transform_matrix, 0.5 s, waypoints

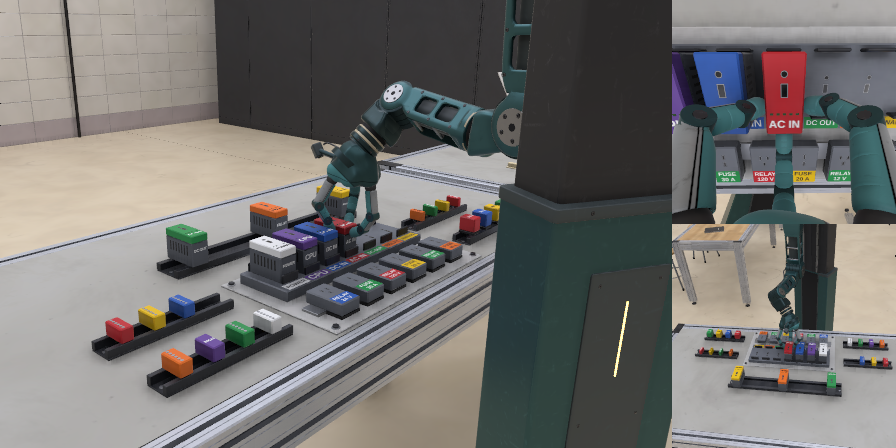R 336 161 877, 14 7 -99, 1 -100 -7, 35, tips 0 -28 150, 26 15 151, -18 10 149. Base. Camera -704 554 1245, 89 -32 -31, -33 -94 2
matrix: 0.990 0.005 0.142 0.336 -0.005 -0.997 0.074 0.161 0.142 -0.074 -0.987 0.877; gripper: 0.035; thumb: 0.000 -0.028 0.150; index: 0.026 0.015 0.151; middle: -0.018 0.010 0.149
base: 0.000 0.000 0.000

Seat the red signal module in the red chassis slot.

matrix: 0.990 0.005 0.141 0.335 -0.005 -0.997 0.072 0.162 0.141 -0.072 -0.987 0.890; gripper: 0.041; thumb: 0.000 -0.033 0.151; index: 0.028 0.016 0.151; middle: -0.024 0.014 0.150
